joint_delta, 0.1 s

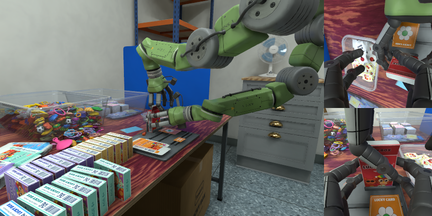R joints -35 -25 31 70 87 40 -8, 546 -46 58, 97 -1 -26, -1 -100 0, 59, tips 18 -37 146, 18 38 146, -18 38 146, -18 -37 146. L joints -24 17 38 45 59 -115 -25, 537 -97 98, -6 -36 -93, -2 93 -36, 55, tips 18 35 147, 18 -36 147, -18 -35 147, -18 36 147. Torso joints 660. Base. Camera 98 622 269, 52 -83 -20, -85 -53 1

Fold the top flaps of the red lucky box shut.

R500500500500500500500485t500503500i500496500m500496500r500503500 L502498506500505492504501t500500500i500500500m500500500r500500500 B500500500
